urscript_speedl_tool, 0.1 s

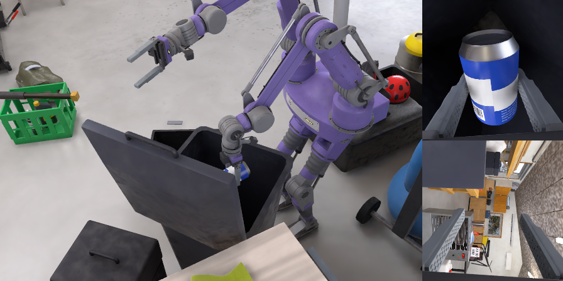R -255 644 945, -58 4 -82, -3 -100 -2, 80. L 16 1119 941, 0 100 0, 44 0 -90, 62. Camera 1899, -4 70 71, 100 6 0

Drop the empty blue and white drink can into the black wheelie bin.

speedl(in_tool([0.000, 0.000, 0.000, 0.00, 0.00, 0.00]), a=5) # right
rq_move(0) # right
speedl(in_tool([0.000, 0.000, 0.000, 0.00, 0.00, 0.00]), a=5) # left
rq_move(1) # left
